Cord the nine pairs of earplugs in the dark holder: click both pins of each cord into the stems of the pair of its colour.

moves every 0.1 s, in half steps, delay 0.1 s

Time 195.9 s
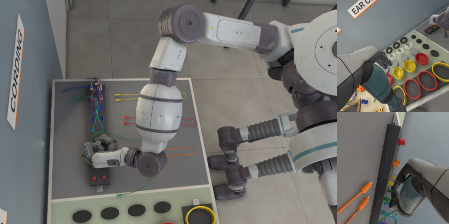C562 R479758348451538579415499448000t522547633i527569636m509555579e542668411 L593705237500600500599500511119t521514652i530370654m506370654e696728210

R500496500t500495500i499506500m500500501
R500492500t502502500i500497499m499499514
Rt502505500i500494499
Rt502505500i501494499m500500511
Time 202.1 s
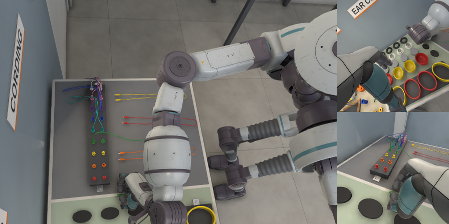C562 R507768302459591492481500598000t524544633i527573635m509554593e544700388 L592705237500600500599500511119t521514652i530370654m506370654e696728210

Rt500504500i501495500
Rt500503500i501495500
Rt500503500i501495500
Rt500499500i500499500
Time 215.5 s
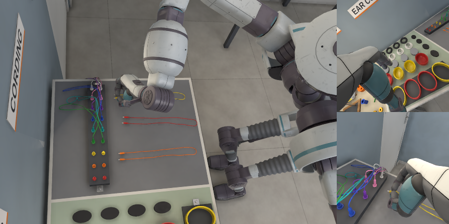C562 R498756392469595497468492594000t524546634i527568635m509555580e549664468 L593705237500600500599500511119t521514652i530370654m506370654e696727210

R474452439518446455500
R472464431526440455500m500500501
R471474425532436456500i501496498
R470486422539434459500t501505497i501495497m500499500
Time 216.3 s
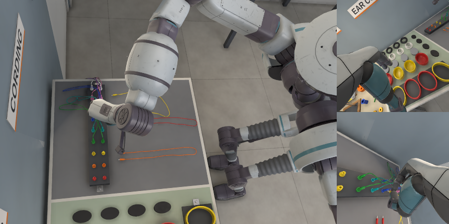C562 R489746364511589545405497530000t525546634i527568635m509556579e544655432 L592705237500600500599500511119t521514652i530370654m506370654e696727210

R481502420554432491500e495518396
R482506423554434498500i501492496e502514407
R484506427553434504500e500522421
R488506432549440509500e500526440
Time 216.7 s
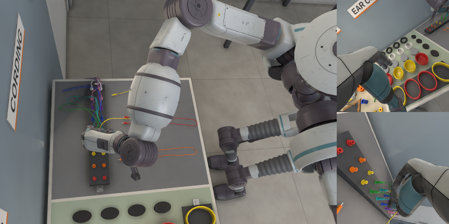C562 R483746347481560578403499477000t525546634i528567635m509556578e544659412 L592705237500600500599500511119t521514652i530370654m506370654e696727210

R491508441543446512500e498528460
R492518454534454513500e494534477
R495528465525464512500e489544491
R496536481516478508500e490542493
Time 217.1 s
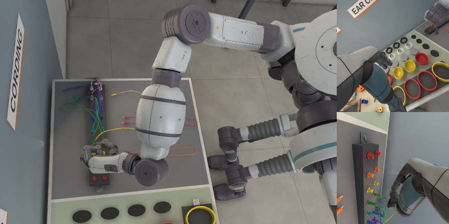C562 R480747338456541580412500452000t525546634i528567635m509556578e543666405 L593705237500600500599500511119t521514652i530370654m506370654e696727210

R498540492507490504500e489544502
R499524497t500507496i501495497e491532503
R502512501t500505498i501497499
Rm500500501
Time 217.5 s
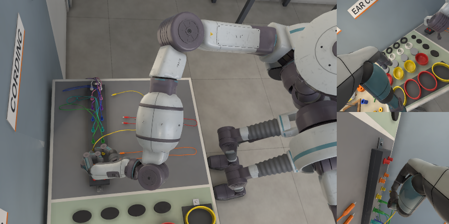C562 R480753337452538579414500448000t525546634i528567635m509556578e542672405 L592705237500600500599500511119t521514652i530370654m506370654e696727210

R500500500500498500500
Rm500500502
R500500500
hold
R501504498496500499500
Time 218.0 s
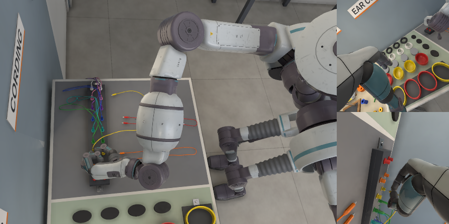C562 R480753337451538579415500447000t525546634i528568636m509556580e542672406 L592705237500600500599500511119t521514652i530370654m506370654e696727210

R501508498493500500500
R501508498
R501508498497500501500
hold
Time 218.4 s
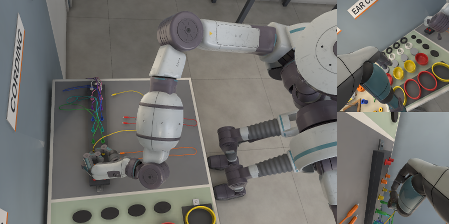C562 R480754337451540578415498447000t525547634i528568636m509556580e541673406 L592705237500600500599500511119t521514652i530370654m506370654e696727210

hold
hold
Rt501507496i501493496m500500501
R500502500t502511494i502489494
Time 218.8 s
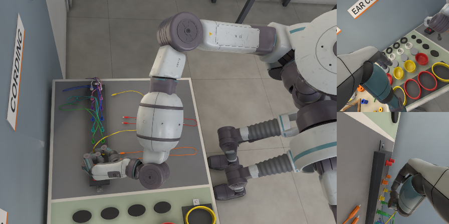C562 R480755337451540577415498447000t524547634i528568636m509556580e541673406 L593705237500600500599500511119t521514652i530370654m506370654e696727210

R500504500t502513492i502487492m500500499
R500508500t502515491i502486491
R500512500t502517490i502483489
R502518501t503520489i503481487m500500499
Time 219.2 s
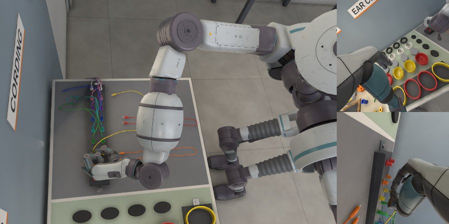C562 R480755336451540577415497447000t525547633i529568636m509556580e541674406 L593705237500600500599500511119t521514652i530370654m506370654e696727210

R502524501t504522486i504479484
R502526501t505524484i505476482
Rt506526483i506474480m500500499
Rt506526483
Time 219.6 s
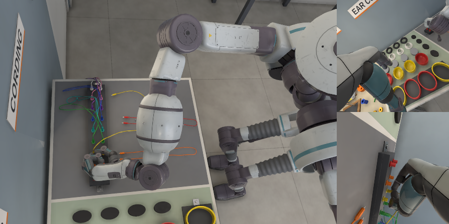C562 R480757337451540577415497448000t523548633i527568636m509556579e541675406 L593705237499600500599501511119t521514652i530370654m506370654e696727210

hold
hold
R500510500t503514492i503486491
R500502500t501500500i500499500
R500500500t500499500i500501500
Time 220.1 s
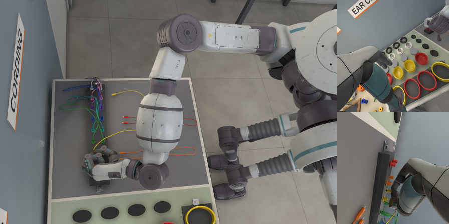C562 R480757337451541577415497448000t523548633i527568636m509556579e541674406 L593705237500600500599500511119t521514652i530370654m506370654e696727210

Rt500499500
R502500501t500499500i500502500
R502496501t500498500
R502486497t500495500i499505500m500500501
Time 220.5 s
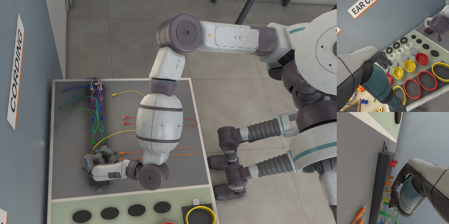C562 R481757336451540577415498447000t523547633i527569636m509556578e541674406 L593705237500600500599500511119t521514652i530370654m506370654e696727210

R504472493498502499500t501495500i499506499m500499507
R510456499493510496500t501497500i499504499m500498509
R514450512486518493500t501499500m500498509
R514466541473532487500m499500507
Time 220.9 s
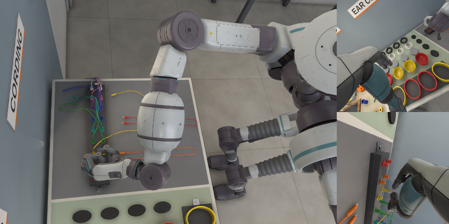C562 R482750336455544578413498451002t523542633i527575636m509554586e542670408 L592705237500600500599500511119t521514652i530370654m506370654e696727210

R511486565461544483500m499501505
R510498586451554484500m500501504e484532603
R511502594444558487500
R515502599442560493500m500500501e499512624
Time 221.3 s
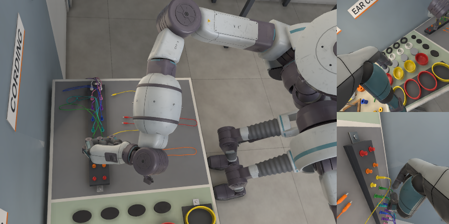C562 R486748350485570570402497482002t524542633i527575636m509554592e539675428 L592705237499600500599500511119t521514652i530370654m506370654e697727210

R518500599443562498500e509498624
R521496598443562505500e515512633
R522500599445562511500e523528645
R523506602446560516500
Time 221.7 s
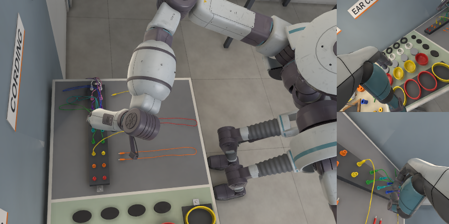C562 R491749368507593536403498526002t524542633i527575636m508554593e542677456 L593705237499600500599501511119t521514652i530370654m506370654e697728210

R522504599447560522500
R526512597452560528500
R528512591456560533500
R528520584462556535500
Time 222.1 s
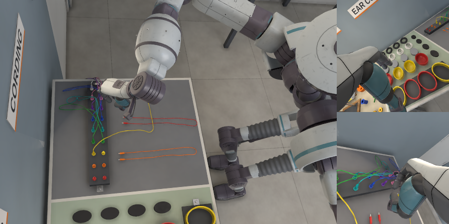C562 R496750387496600498423499564002t524542633i527575636m508554593e552686484 L593705237499600500599501511119t521514652i530370654m506370654e697727210

R525524577468552534500
R521532565476544532500
R516534552482536527500
R509536530491522518500
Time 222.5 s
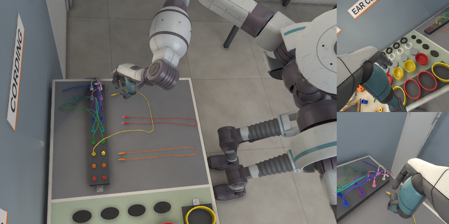C562 R500755402468593482450500587002t524542633i527575636m508554593e560695498 L593705237499600500599501511119t521514652i530370654m506370654e697727210

R503534514497510508500
R501524503
hold
R500500500500500500500
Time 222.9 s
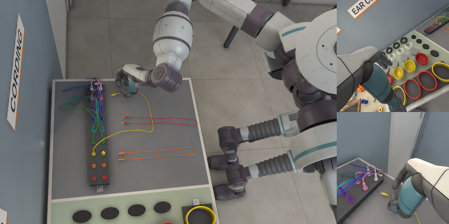C562 R500761405462591482457500590002t524542633i527575636m508554593e561698498 L592705237500600500599500511119t521514652i530370654m506370654e697727210

hold
R498500499
R491502496
R481504492
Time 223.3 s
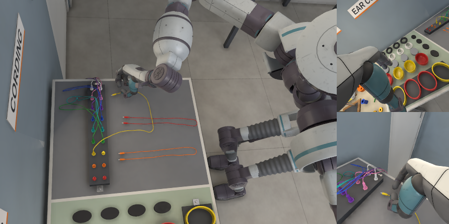C562 R500761405462591481457500590002t524542633i527575636m508554593e560698498 L593705237500600500599500511119t521514652i530370654m506370654e697727210

R476510489e489498488
R475516491
R484522494
R492524497
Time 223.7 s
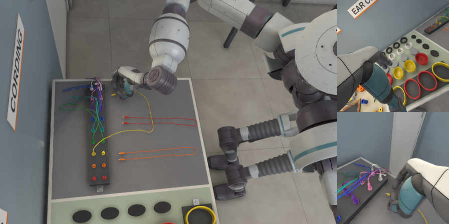C562 R495763403462591482457500590002t524542633i527575636m508554593e558699495 L592705237500600500599500511119t521514652i530370654m506370654e696727210

R498524499
R500518500t500502500i500498500
R502512501t501505500i501495500
R500506500i501495500
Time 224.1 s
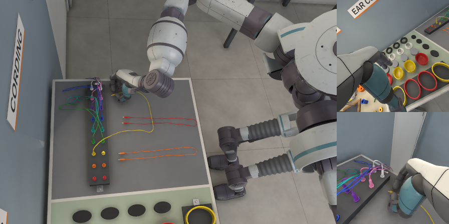C562 R495768403462591482457500590000t524543633i527574636m508554593e558701495 L592705237500600500599500511119t521514652i530370654m506370654e696727210

R500504500t500504500i501495500
Rt499503500i500495500
Rt499503500i500495500
Rt500498500i500499499
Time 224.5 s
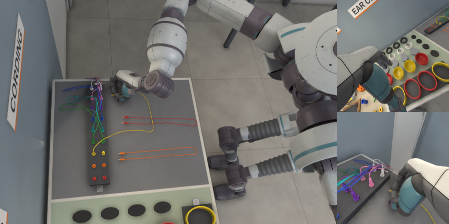C562 R495768402462591481457500590000t524547633i527568636m508554593e558701495 L593705237500600500599500511119t521514652i530370654m506370654e696727210

Rt500501499i500498498m500500499
Rt500503498i501496497m500500496
R500500500t500504498
R500492500t500505498i501495497m500500496
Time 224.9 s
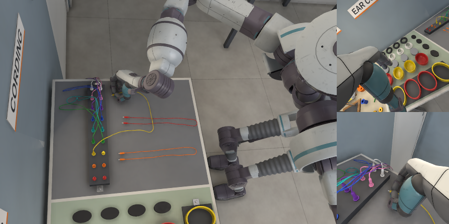C562 R495768402462591481457500590000t525547633i527568635m508554590e558701495 L593705237500600500599500511119t521514652i530370654m506370654e696727210

R500478500i501494497m500500496
R500460500501498498500t500504498i500496498m500500496
R499448497502496497500t501503499i501497499m500500496
R495432489507488490500m500500496
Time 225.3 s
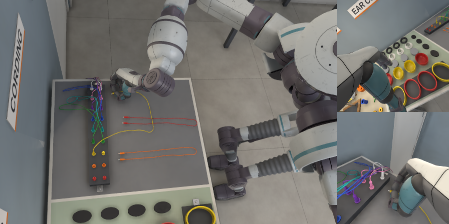C562 R495762403463591482456500590000t524547633i527567635m508554585e558698495 L592705237500600500599500511119t521514652i530370654m506370654e696727210

R492420483511478481500m500500496e496442492
R488404475518466473500i500497498m500501497e492426483
R487396469524458468500e488418471
R485386461532452463500e480414451
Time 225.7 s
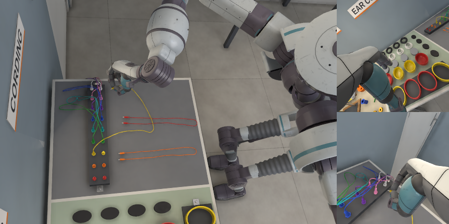C562 R494745399480597486440499580000t524547633i528567636m508555581e557684492 L592705237500600500599500511119t521514652i530370654m506370654e696727210

R484382456537448462500
R484380448542444466500
R485382444545444472500t501504498i501496498m500500499
R487388436546446478500t501505498
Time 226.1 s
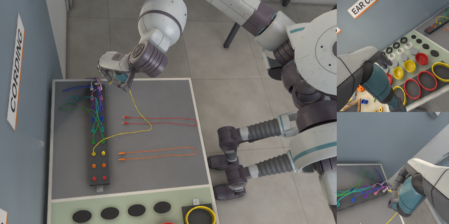C562 R492721390506599511415500552000t524547633i527567635m508555581e552666476 L592705237500600500599500511119t521514652i530370654m506370654e696727210

R489392430546448482500t501506497i501495497m500500498
R491396424547452488500i501494497
R492400418546454492500t501507496i501493496
R494406412544456496500
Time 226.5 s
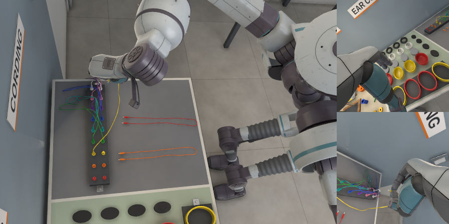C562 R490698377508589545402499518000t525547633i528567635m509555579e550649453 L592705237500600500599500511119t521514652i530370654m506370654e696727210

R495412407540458498500
R495416403538458501500
R494420402537460506500
R485422403538460508500
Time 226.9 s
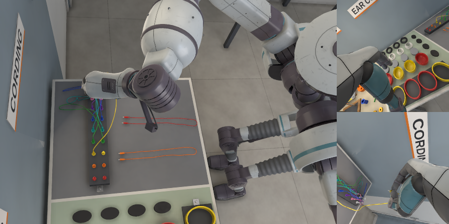C562 R488679358492572569401501488000t524547633i527567635m509555579e553637431 L592705237500600500599500511119t521514652i530370654m506370654e696727210

R471426411538458511500
R442442439536458515500
R416470470533460515500
R411526503525470512500
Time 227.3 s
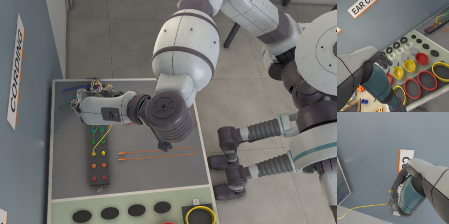C562 R479664342466549580408500461000t524547633i527567635m509555579e557631418 L593705237500600500599500511119t521514652i530370654m506370654e696727210

R425582519515478510500
R449620521507486507500
R471632514505492503500
R491634506t501506497i501494497
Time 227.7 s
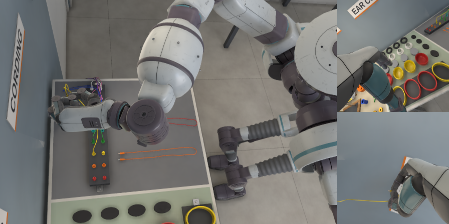C562 R465680345453538579414500449000t524547633i527567635m509555579e551640421 L592705237500600500599500511119t521514652i530370654m506370654e696727210

R499632502500498500500t501507497
R506632502
R512632501
R524630497t501507496i501493496
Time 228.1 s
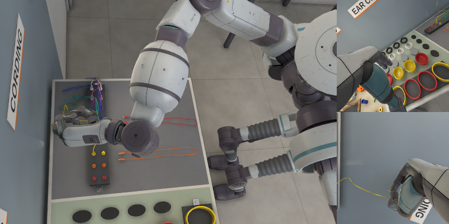C562 R465707345451537579415500448000t524547633i527567636m509555579e546651419 L593705237500600500599500511119t521514652i530370654m506370654e696727210

R538624490
R556610482e483556479
R571596477
R573580477
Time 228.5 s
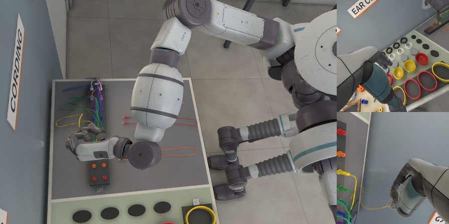C562 R473732343451537579415500447000t524547633i527567636m509555579e543663415 L592705237500600500599500511119t521514652i530370654m506370654e696727210

R568570478
R552562484
R537558488
R522550493
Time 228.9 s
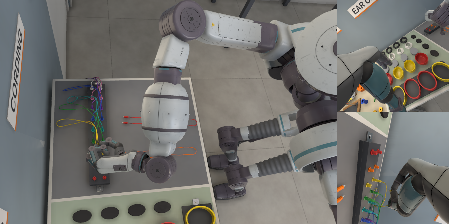C562 R486746339451537579415500447000t524547633i527567636m509555579e542669409 L593705237500600500599500511119t521514652i530370654m506370654e696727210

R512538496t501505498i501496498m500501500
R506520499t501503499i501497499
R503506499m500500501
hold
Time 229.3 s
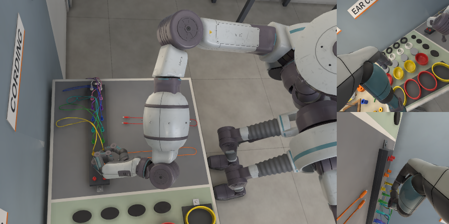C562 R489753338451537579415500448000t525547633i528567636m509556579e541672407 L592705237500600500599500511119t521514652i530370654m506370654e696727210

Rt500503498m500499502
hold
R499504502497500505500
R499508502494500508500
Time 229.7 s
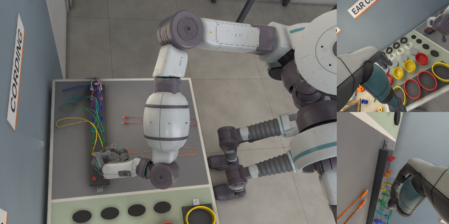C562 R489753338451538579415500448000t525547633i528567636m508555580e541672407 L592705237500600500599500511119t521514652i530370654m506370654e696727210

R499512502496500507500
R500508500
R500504500
R500502500
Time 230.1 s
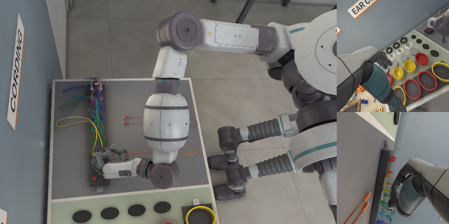C562 R488754338450538578415495448000t524547633i528567636m508555581e541674407 L592705237500600500599500511119t521514652i530370654m506370654e696727210

hold
hold
R500502500t501506497i500495497m500500501
Rt502511494i501491494
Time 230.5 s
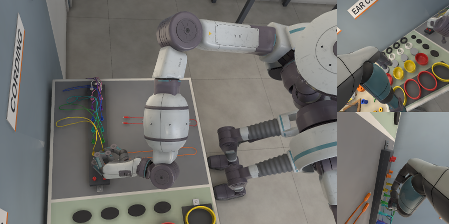C562 R488755338450538578415495448000t524547633i528567636m508555581e541674407 L593705237500600500599500511119t521514652i530370654m506370654e696727210

R500504500t503515491i503486491m501500500
R500508500t502513493i502489493m500501498
R501512498t503515492i503487492
R504518498t503517491i503484490
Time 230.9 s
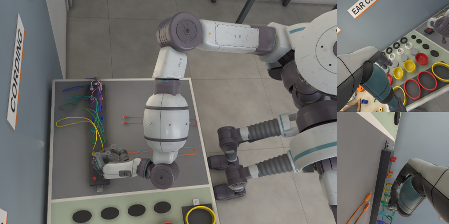C562 R488755338450538578415495448000t524547633i527567636m509556580e541674407 L593705237500600500599500511119t521514652i530370654m506370654e696727210

R504522498t504520489i504481488m500500499
R504524498t505522487i505479486
R501520498t506524485i505476483
R501518498t507525484i506474480
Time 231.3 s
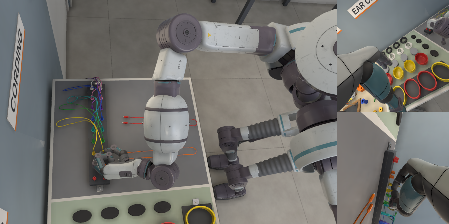C562 R489757338450538578415494448000t521549632i527568637m509556579e541676406 L593705237499600500599501511119t521514652i530370654m506370654e696727210

hold
hold
R500508500t504513493i503485491e498508503
R500502500t501500500i500499500
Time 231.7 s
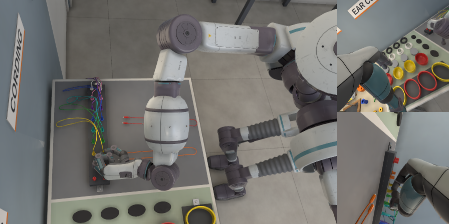C562 R489757338450538578415494448000t521549633i527568637m509556579e541676406 L593705237499600500599501511119t521514652i530370654m506370654e696728210

R500500500t500499500i500501500
hold
R502500501t500499500i500502500
R502496501t500498500
